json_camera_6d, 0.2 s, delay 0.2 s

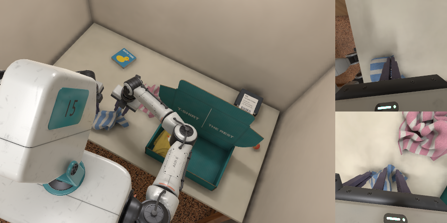R -228 -4 1261, -35 37 86, 81 57 9, 32. L -347 -6 1271, -11 47 88, 36 -80 47, 3. Base. Camera 1179, 11 -47 -88
{"right": {"position": [-0.228, -0.004, 1.261], "rotation": [0.459, -0.729, 0.508, 0.814, 0.574, 0.087], "gripper": 0.032}, "left": {"position": [-0.347, -0.006, 1.271], "rotation": [-0.926, -0.368, 0.080, 0.360, -0.804, 0.473], "gripper": 0.003}, "base": [0.000, 0.000, 0.000]}

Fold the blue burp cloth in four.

{"right": {"position": [-0.218, -0.005, 1.236], "rotation": [0.599, -0.658, 0.456, 0.752, 0.658, -0.039], "gripper": 0.040}, "left": {"position": [-0.347, -0.006, 1.271], "rotation": [-0.926, -0.368, 0.080, 0.361, -0.804, 0.472], "gripper": 0.000}, "base": [0.000, 0.000, 0.000]}
